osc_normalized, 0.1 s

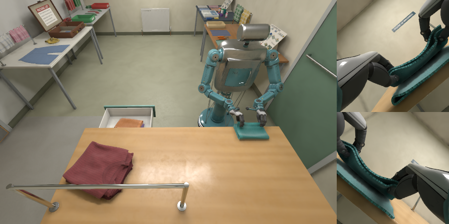R 584 -67 848, 80 13 -59, 58 9 81, 0, tips 16 41 123, 22 56 125, 5 56 124. L 583 92 847, 80 -12 -59, -59 9 -81, 0, tips 16 -41 123, 20 -57 125, 4 -54 124. Base. Camera 1349 -632 1793, -70 -1 -72, 0 100 -1

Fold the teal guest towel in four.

[-0.016, -0.001, -0.017, -0.003, -0.011, 0.000, 1.00, 0.000, 0.000, 0.000, 0.000, 0.000, 0.000, 0.000, 0.000, 0.000, -0.015, 0.001, -0.015, -0.007, -0.018, -0.001, 1.00, 0.000, 0.000, 0.000, 0.000, 0.000, 0.000, 0.000, 0.000, 0.000, 0.000, 0.000, 0.000]
